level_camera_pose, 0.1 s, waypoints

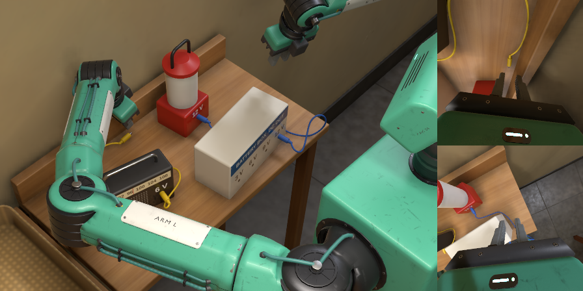R 142 1110 1208, -17 95 27, 85 1 52, 22. L -211 1233 1130, 11 94 31, -75 -13 65, 24. Base. Camera 1311, 1 76 65, 100 -1 0
R536777552483595527585501552022 L447808532511594531425487565024 B500500500

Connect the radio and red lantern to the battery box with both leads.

R536777552484595526586500551022 L447809533
